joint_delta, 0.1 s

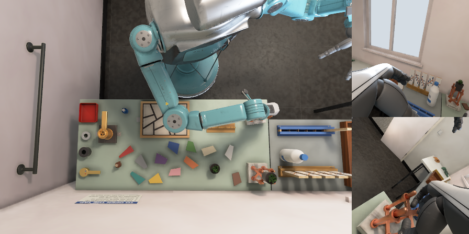R joints 89 3 -73 88 67 -68 -1, 507 137 119, 8 -3 -100, 18 98 -1, 16, tips 17 25 107, 17 68 108, 6 43 69. L joints 19 48 54 133 84 -91 58, 440 375 307, 38 -69 -62, -91 -41 -11, 96, tips 15 12 123, 21 -106 124, 4 -106 125. Torso joints 151. Base. Camera 496 -254 1111, -10 3 -99, 35 94 -1

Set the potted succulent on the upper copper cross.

R512498509502509488503501t500500500i500500500m500500505 B500500500
